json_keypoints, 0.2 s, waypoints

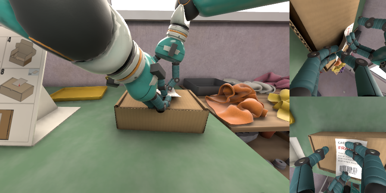R 560 -42 946, 2 32 -95, -8 -94 -32, 40, tips 0 -31 145, 12 25 145, -12 26 145. L 470 -51 946, 66 -50 -56, 60 -10 79, 0, tips 0 4 144, 12 -6 146, -12 -10 146. Base. Head 0 22. Camera 199 0 1048, 93 0 -37, 0 -100 0
{"right": {"points": [557.3, -80.8, 1059.5, 562.0, -13.8, 955.7, 557.4, -70.3, 936.3], "thumb": [0.0, -31.3, 145.2], "index": [11.5, 25.4, 144.8], "middle": [-11.5, 26.1, 145.2]}, "left": {"points": [391.3, 8.8, 1013.2, 476.4, -52.4, 953.9, 464.4, -50.4, 938.0], "thumb": [0.0, 4.2, 144.0], "index": [11.5, -6.0, 146.0], "middle": [-11.5, -10.4, 145.7]}, "base": [0.0, 0.0, 0.000], "head": [-0.001, 0.380]}

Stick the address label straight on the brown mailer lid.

{"right": {"points": [540.0, -79.0, 1068.1, 544.2, -7.0, 966.4, 539.1, -70.8, 943.7], "thumb": [0.0, -31.4, 145.1], "index": [11.5, 33.5, 148.1], "middle": [-11.5, 33.2, 147.6]}, "left": {"points": [391.9, 9.1, 1014.4, 477.1, -52.0, 955.2, 465.1, -50.1, 939.3], "thumb": [0.0, -3.1, 140.5], "index": [11.5, 2.8, 142.1], "middle": [-11.5, -7.1, 144.2]}, "base": [0.1, 0.2, 0.000], "head": [0.002, 0.381]}
